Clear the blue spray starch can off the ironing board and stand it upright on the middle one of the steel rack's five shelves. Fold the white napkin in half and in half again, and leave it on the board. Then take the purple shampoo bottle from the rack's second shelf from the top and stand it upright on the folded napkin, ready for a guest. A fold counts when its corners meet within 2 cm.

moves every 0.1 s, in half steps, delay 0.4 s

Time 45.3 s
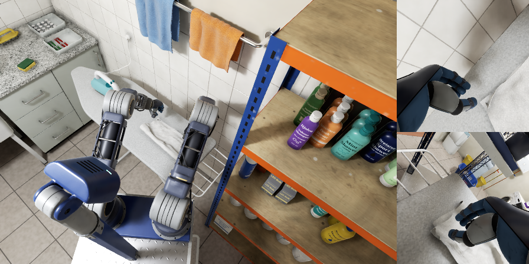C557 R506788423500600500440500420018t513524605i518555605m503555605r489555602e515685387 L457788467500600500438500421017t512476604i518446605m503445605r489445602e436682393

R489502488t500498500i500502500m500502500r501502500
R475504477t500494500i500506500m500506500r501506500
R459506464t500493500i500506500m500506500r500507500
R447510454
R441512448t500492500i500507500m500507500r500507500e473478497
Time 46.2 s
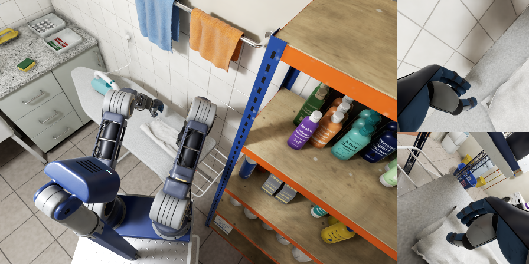C557 R495791413500600500440500420033t512516605i518562605m503562606r489563602e511680386 L457788467500600500438500421017t512476604i518446605m503445605r489445602e436682393

R489538488
R496536495
R499528497
R501516498
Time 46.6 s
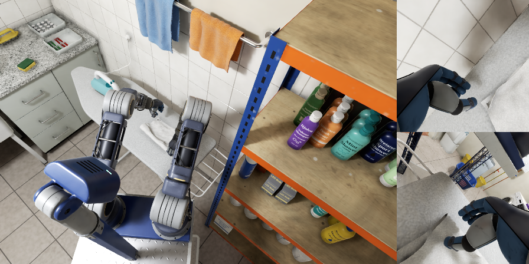C557 R486797405500600500440500420047t512510605i518569605m503569606r489569602e508681387 L457788467500600500438500421017t512476604i518446605m503445605r489445602e436682393

hold
hold
Rt500506500i500495500m500495500r500495500
hold
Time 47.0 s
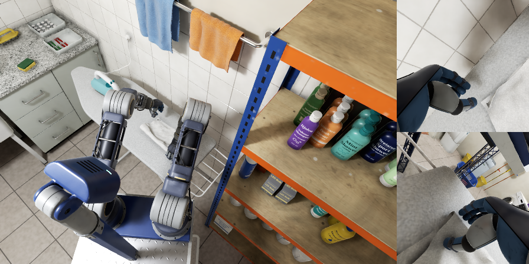C557 R485803405500600500440500420049t512509605i518570605m503570606r489570602e508686390 L457788467500600500438500421017t512476604i518446605m503445605r489445602e436682393

Ri500495500m500495500r500495500
Rt500504500i500495500m500494500r500495500
Rt500504500i500495500m500494500r500495500
Rt500504500i500495500m500494500r500495500
Rt500505500i500495500m500494500r500494500
